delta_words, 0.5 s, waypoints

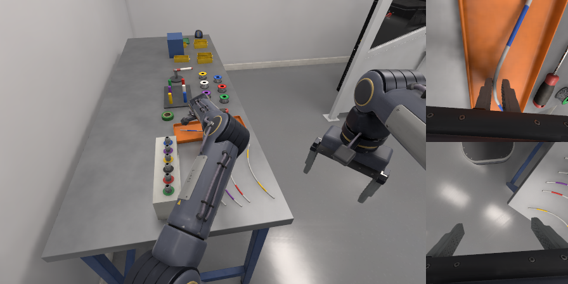R 271 395 302, 0 100 0, -75 0 66, 110. L -12 645 792, 16 89 44, -19 -41 89, 15. Camera 674, 0 67 74, 100 0 0

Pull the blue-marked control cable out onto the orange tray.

R right 0 tipaway 0 L left 1 up 14 near 3 tipaway 0 open 5
